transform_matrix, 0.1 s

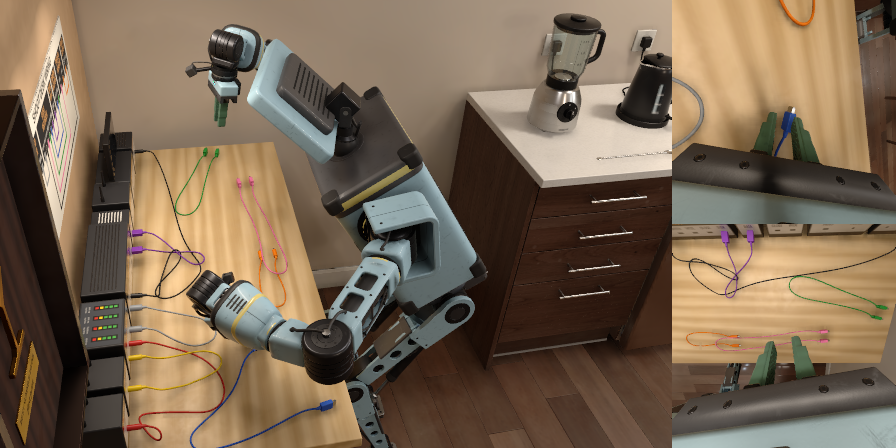R 413 -287 319, 14 2 -99, 21 -98 1, 23. L 404 255 30, -43 -15 -89, -82 49 31, 22. Base. Camera 508 1364 1184, -21 -78 -59, -97 22 5
right matrix: 0.968 0.210 0.139 0.413 0.209 -0.978 0.018 -0.287 0.140 0.011 -0.990 0.319; gripper: 0.023
left matrix: -0.387 -0.817 -0.427 0.404 -0.861 0.486 -0.149 0.255 0.329 0.310 -0.892 0.030; gripper: 0.022
base: 0.000 0.000 0.000

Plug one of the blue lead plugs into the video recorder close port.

right matrix: 0.968 0.209 0.138 0.414 0.209 -0.978 0.018 -0.286 0.138 0.011 -0.990 0.319
left matrix: -0.356 -0.782 -0.511 0.397 -0.879 0.466 -0.102 0.259 0.318 0.413 -0.853 0.019
